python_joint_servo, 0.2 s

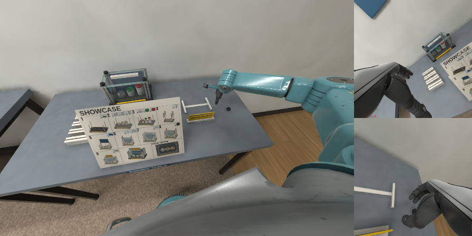R joints 73 62 -85 96 40 -74 91, 530 -426 911, -1 -1 -100, 70 -71 0, 44, tips 15 18 124, 24 76 126, 7 76 125. L joints 67 70 -18 118 77 -105 34, 423 377 1213, 0 0 -100, -100 0 0, 96, tips 15 12 123, 21 -106 124, 4 -106 125. Torso joints 341. Base. Head -20 52. Camera 127 -26 1390, 58 -21 -79, -34 -94 0
right.servo_j([1.275, 1.081, -1.482, 1.676, 0.690, -1.290, 1.581])
right.gripper.move(0.044)
right.move_thumb(0.015, 0.018, 0.124)
right.move_index(0.024, 0.076, 0.126)
right.move_middle(0.007, 0.076, 0.125)
left.servo_j([1.168, 1.220, -0.313, 2.065, 1.348, -1.834, 0.594])
left.gripper.move(0.096)
left.move_thumb(0.015, 0.012, 0.123)
left.move_index(0.021, -0.106, 0.124)
left.move_middle(0.004, -0.106, 0.125)
torso.move(0.341)
base.move(0.000, 0.000, 0.000)
head.move(-0.347, 0.906)

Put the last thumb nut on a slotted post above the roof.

right.servo_j([1.249, 1.159, -1.556, 1.577, 0.692, -1.018, 1.463])
right.move_thumb(0.015, 0.017, 0.124)
right.move_index(0.025, 0.076, 0.125)
left.servo_j([1.171, 1.219, -0.314, 2.065, 1.348, -1.836, 0.594])
